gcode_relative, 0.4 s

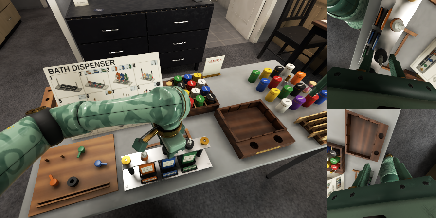R 416 -424 310, 1 1 -100, -71 -71 -1, 59. L 360 -11 141, 0 -1 -100, 89 46 -1, 40. Base. Head 0 51. Camera 152 0 593, 63 0 -78, 0 -100 0

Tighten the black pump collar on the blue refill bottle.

T2 G91 G1 X-0.9 Y0.1 Z-0.1 A0.4 B0.4 C43.7 S40.1
